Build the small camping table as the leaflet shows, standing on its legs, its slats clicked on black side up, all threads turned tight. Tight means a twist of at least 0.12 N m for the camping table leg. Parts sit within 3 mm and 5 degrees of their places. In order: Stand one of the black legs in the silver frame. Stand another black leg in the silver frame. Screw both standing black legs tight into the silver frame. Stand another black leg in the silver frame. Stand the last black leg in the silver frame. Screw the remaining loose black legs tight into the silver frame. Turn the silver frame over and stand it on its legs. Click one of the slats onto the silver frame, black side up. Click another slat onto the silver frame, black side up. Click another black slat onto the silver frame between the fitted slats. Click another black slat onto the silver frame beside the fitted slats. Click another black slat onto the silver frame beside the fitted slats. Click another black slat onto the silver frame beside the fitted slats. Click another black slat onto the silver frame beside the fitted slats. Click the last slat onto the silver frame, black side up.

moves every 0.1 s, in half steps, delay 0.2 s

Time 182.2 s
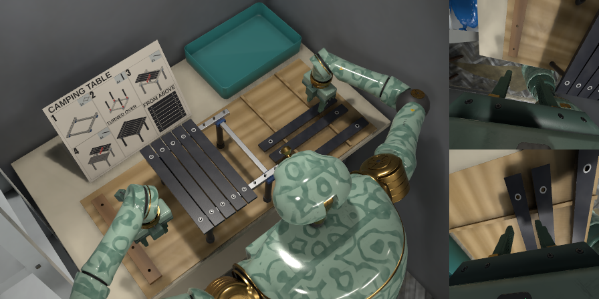C560 R567869508499600500561500421045e625809465 L446823375499600500580500560050e421771307

R498532500
R500528500
R500524498
R500516498
R502510500
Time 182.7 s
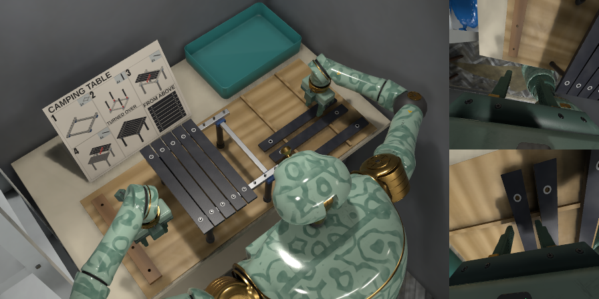C560 R567875508499600500562500421045e624812464 L446823375499600500580500560050e421771307

R502504500
hold
hold
R500498500500500500475
hold
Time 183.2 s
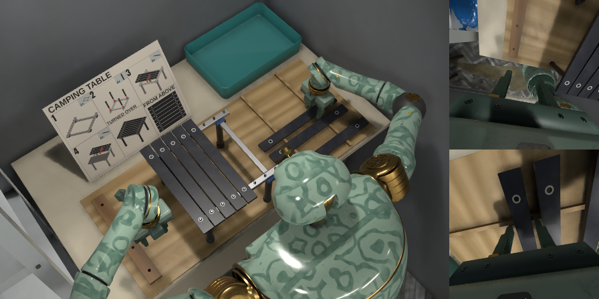C560 R567878508499600500562500421045e624813464 L446823375499600500580500560050e421771307

hold
hold
R500494500500500500490
R500466500500500500490
R500434498500498500490
R500410498500484500500
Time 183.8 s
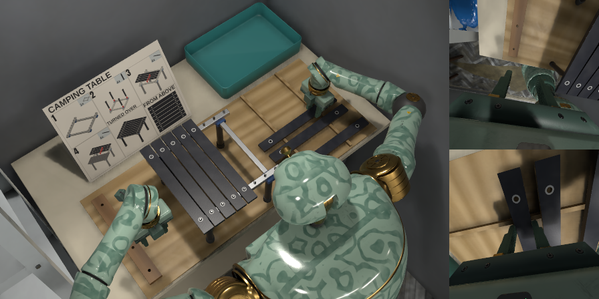C560 R567878508499600500562500421033e624813464 L446823375499600500580500560050e421771307

R500398498500470500500
R498394498500466500500
R496396497500464500500
R487398490498464500500
R474402483498464500500
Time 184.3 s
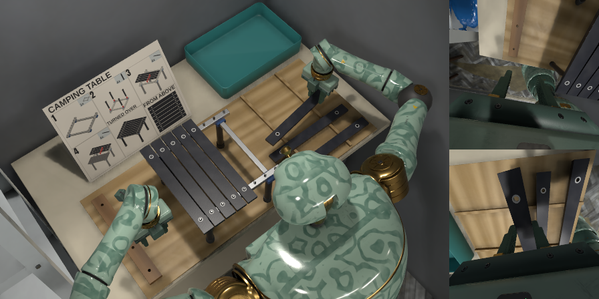C560 R566855508500600500574501433033e626803466 L446823375499600500580500560050e421771307

R454412474500464500500
R439426464500464500500
R426446455500462500500
R417466450500464500500
R413484449500464502500
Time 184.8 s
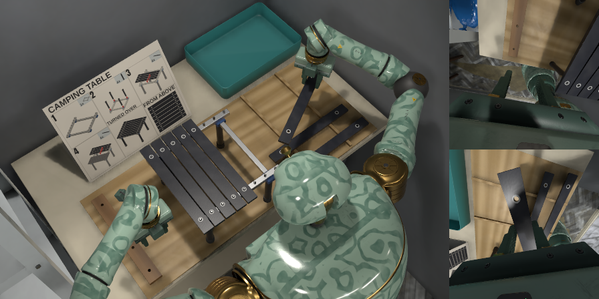C560 R557831502500600500592500462033e620794470 L446823375499600500580500560050e421771307

R410496447498464502500e436492517
R410502447500464500500
R410502447500464500500
R410504447500464502500
R410504447498464502500
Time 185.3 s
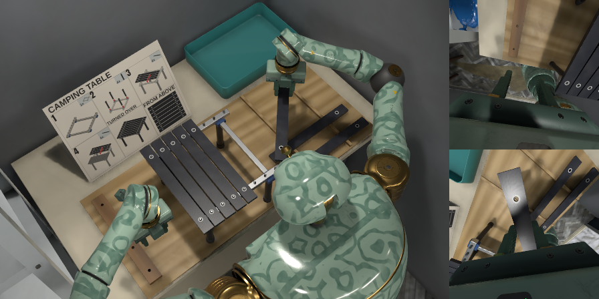C560 R534827489500600500600500495033e603791475 L446823375499600500580500560050e421770307

R410504445498464502500
R410504445500464502500
R412504447500464502500
R413504449500464502500
R410504447500464502500
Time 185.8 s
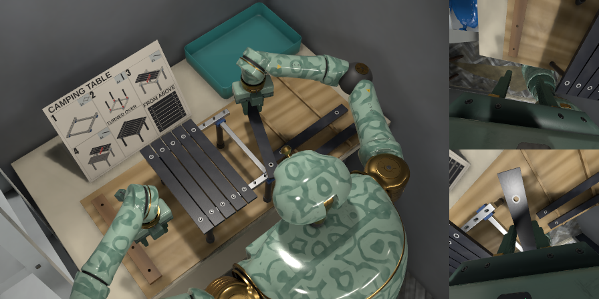C560 R513828476500600500597500525033e581790475 L446823375499600500580500560050e421770307

R412504447500464500500
R428502455500472500500e428502471
R445502467500482502500e447504477
R469502482500490502500
R489500493
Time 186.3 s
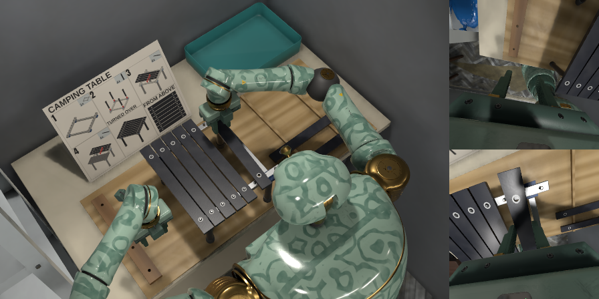C560 R488830461500600500582500557033e558788468 L446823375499600500580500560050e421770307

R498498498
hold
hold
R504506499498502500500
R506512501
R506514501
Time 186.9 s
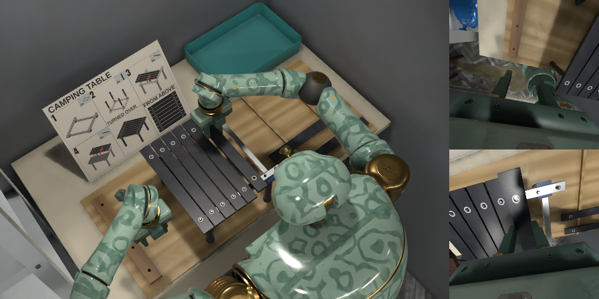C560 R483830458499600500580500560033e554789467 L446823375499600500580500560050e421771307

R504510499
R502508498
R500506498
R500508500
R500510500500500500511
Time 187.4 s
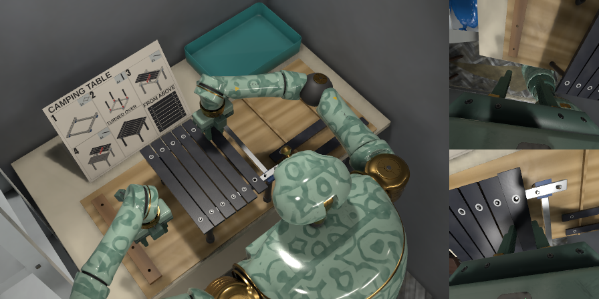C560 R484833459499600499580501560033e555791467 L446823375500600500580500560050e421771307

hold
hold
hold
R503498496
R514494482
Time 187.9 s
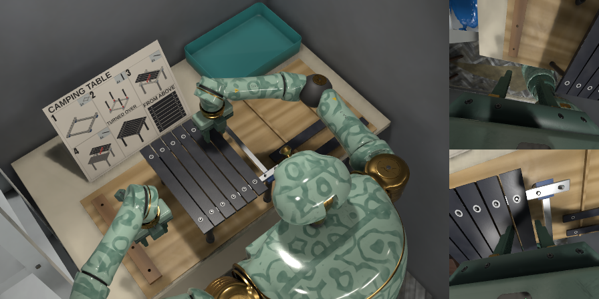C560 R484835459499600499580501560044e555792467 L446823375500600500580500560050e421771307

R526488466500500500463
R534488455
R536494453
R526504464
R514514480
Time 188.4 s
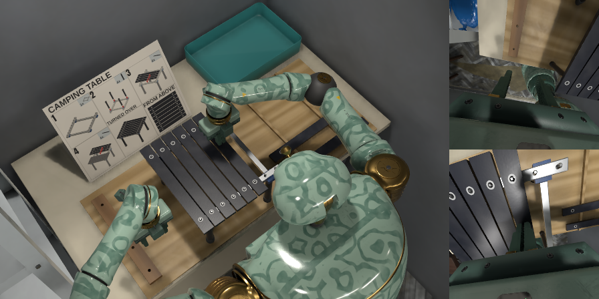C560 R490833451499600500580501560004e558792468 L446823375500600500580500560050e421771307

R505524493
R502530498
R502530500
hold
hold
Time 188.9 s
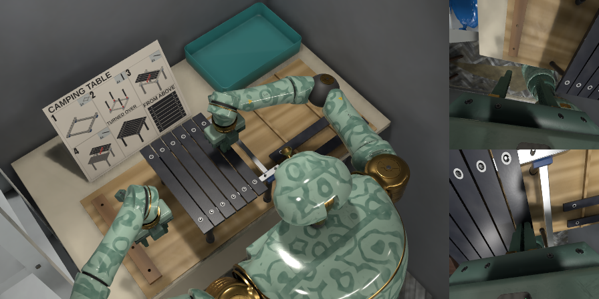C560 R492835448498600500580501560004e560794469 L446823375499600501580500560050e421770307

hold
R502502500
R506480501498502498540
R528472514498512500540e523494509
R554478529500522500521
R574492541500530500500
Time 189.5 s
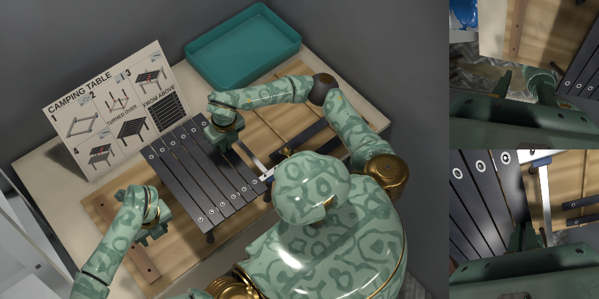C560 R492834448500600499580500559025e560793469 L446823376500600500580500560050e421771307

R579498548500534500500
R583506550500536498500
R583510548500536498500
R576516544500538498500
R570522541500538500500
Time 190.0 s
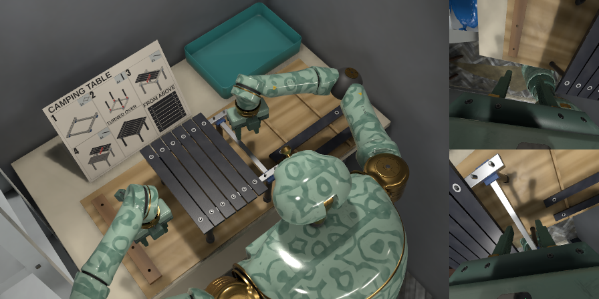C560 R511832459499600499593501536046e579795474 L446823375500600500580500560050e421770307

R568526540500536500500
R565530538500536498500
R565536538500536498500
R565540538500536498500
R565540538500536500500
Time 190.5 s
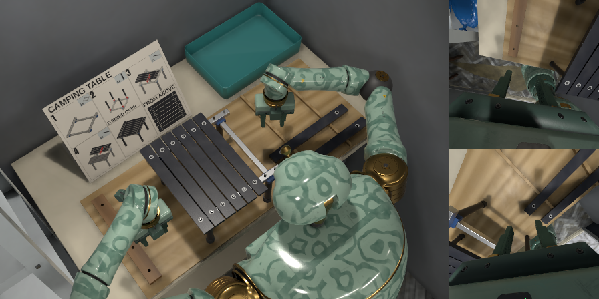C560 R529838470499600499600501502046e600799474 L446823375500600501580500560050e421770307

R563540536500536500500e562524478
R563542536500538500500
R563542536502538498500
R565542536502536498500
R563542536500536500500
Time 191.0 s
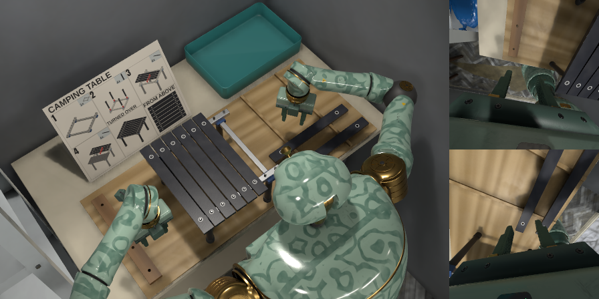C560 R546849480499600499595501468046e618805469 L446823375500600501580500560050e421771307

R564542538500536500500
R565540538500536500500
R565540538500536500500
R561540534502536500500
R552534529502530498500
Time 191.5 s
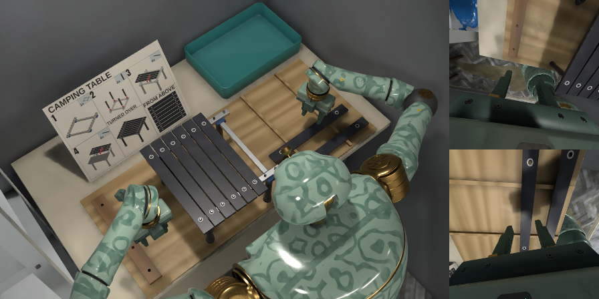C560 R564861490499600499579500438046e631805462 L446823375500600501580500560050e421771307

R539526523500522498500
R522514513500514500500
R511504505
hold
R500500498
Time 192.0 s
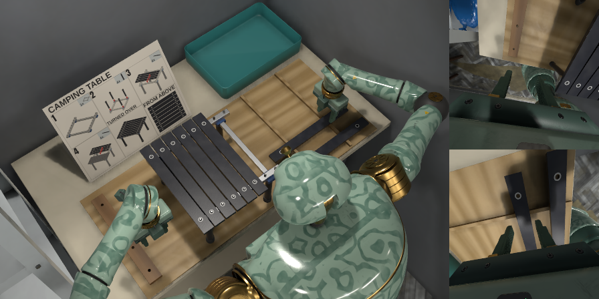C560 R575868497499600499562500422046e636805459 L446823375500600501580500560050e421771307

hold
hold
R498514498
R496528497
R496534499
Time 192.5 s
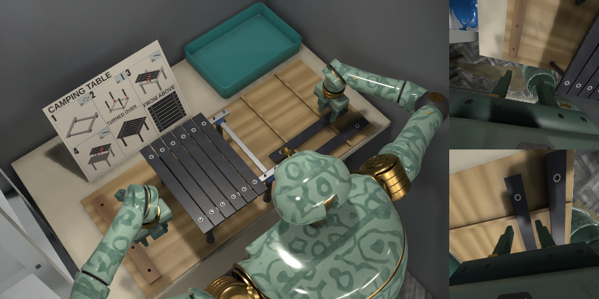C560 R576869497499600500561500421046e636804459 L446823375499600500580500560050e421770307

R498530500
R500526500
R502522500
R502514500
R500506500
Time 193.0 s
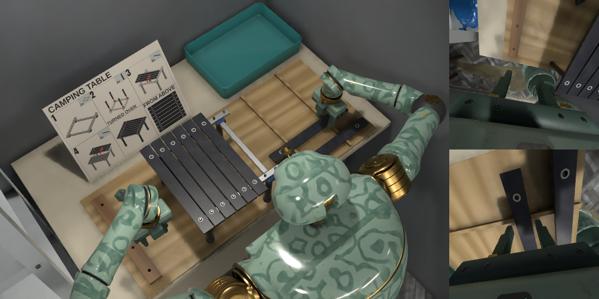C560 R575877497499600499561500421046e635808459 L446823375499600500580500560050e421770307

hold
hold
R502500498500500500475
hold
hold
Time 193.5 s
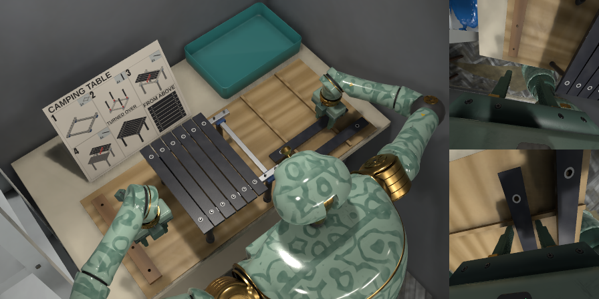C560 R575879497499600500561500421046e635809459 L446823375499600500580500560050e421770307

R500500500
R500494500500500500490
R500468500
R500438500500498500500
R500414498500484500500
R500402498500470500500
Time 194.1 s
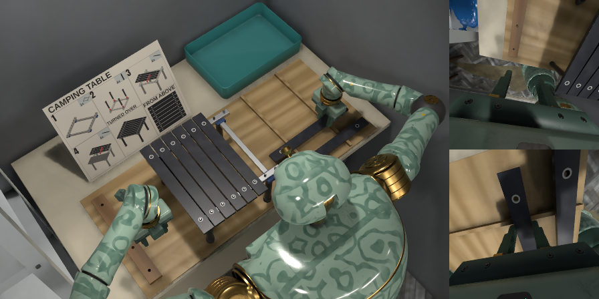C560 R575876497499600500561500421033e635808459 L446823375499600500580500560050e421771307

R498398498500466500500
R496400499498464500500
R487402496498464500500
R476406489498464500500
R459414483500464500500
